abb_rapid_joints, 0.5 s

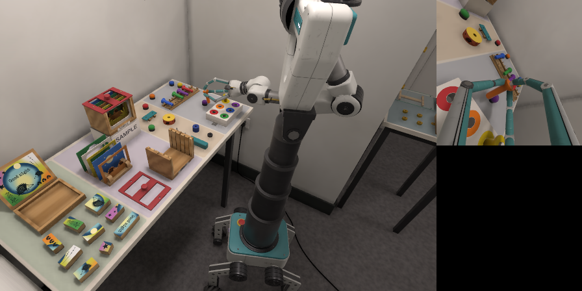R joints -43 -6 20 124 6 -13 63, 337 -453 912, 87 -33 -36, -13 -87 47, 19, tips 0 -17 199, 12 7 199, -14 9 199. Torso joints 513. Base. Camera 180 680 1595, 5 -74 -68, -99 -11 4
MoveAbsJ [-42.7,-6.1,19.5,123.7,5.9,-12.6,62.5], vmax, fine, tool0;
g_MoveTo 18.7;
Set_thumb [0.0,-17.0,198.5];
Set_index [12.2,7.1,198.7];
Set_middle [-13.5,8.8,199.0];
Set_torso [513.1];
Set_base [0.0,0.0,0.0];

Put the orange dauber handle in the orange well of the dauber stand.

MoveAbsJ [-52.4,-9.5,17.3,117.9,9.5,17.7,59.1], vmax, fine, tool0;
g_MoveTo 3.9;
Set_thumb [0.0,-4.9,194.5];
Set_index [-5.5,-3.3,191.1];
Set_middle [4.7,-2.1,191.6];
Set_base [0.2,0.0,0.0];
